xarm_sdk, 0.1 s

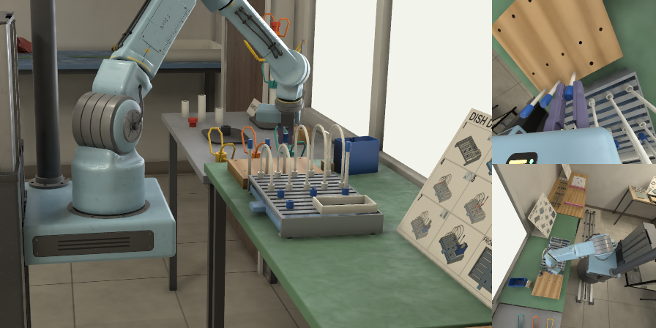R 520 296 93, 9 29 -95, 95 -33 -1, 11. Base. Camera -33 -1624 538, 22 94 -25, 98 -22 2
arm.set_servo_cartesian([520.1, 295.6, 93.2, -179.4, -17.8, 70.8])
arm.set_gripper_position(135)
base.move(0.0, 0.0, 0.0)

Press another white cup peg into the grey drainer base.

arm.set_servo_cartesian([520.1, 295.6, 117.2, -179.4, -17.8, 70.8])
arm.set_gripper_position(0)
base.move(0.0, -0.1, 0.0)
